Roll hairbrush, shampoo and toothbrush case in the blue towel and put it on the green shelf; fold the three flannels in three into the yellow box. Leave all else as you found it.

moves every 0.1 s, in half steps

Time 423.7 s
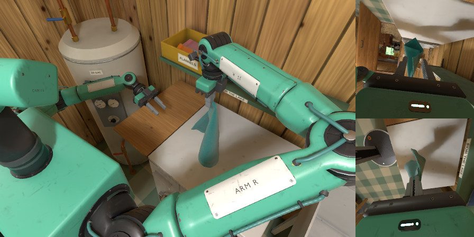C549 R522629376500600500566500575003e560572292 L474679416570537439566500575040e346665426

hold
hold
hold
hold
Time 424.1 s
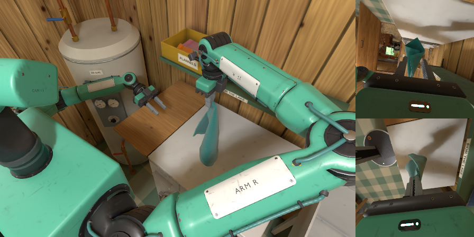C549 R522629376500600500566500575003e560572292 L474679416570537439566500575040e346665426

hold
hold
hold
hold
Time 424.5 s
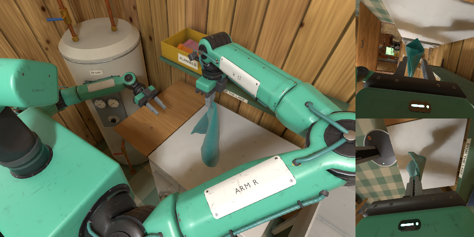C549 R522629376500600500566500575003e560572292 L474679416570537439566500575040e346665426

hold
hold
hold
hold
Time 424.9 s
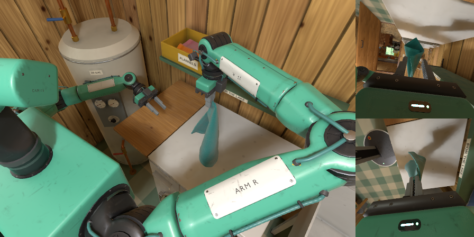C549 R522629376500600500566500575003e560572292 L474679416570537439566500575040e346665426

hold
hold
hold
hold
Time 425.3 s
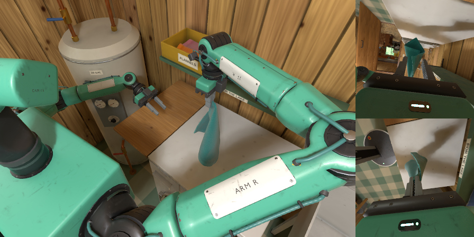C549 R522629376500600500566500575003e560572292 L474679416570537439566500575040e346665426

hold
hold
hold
hold
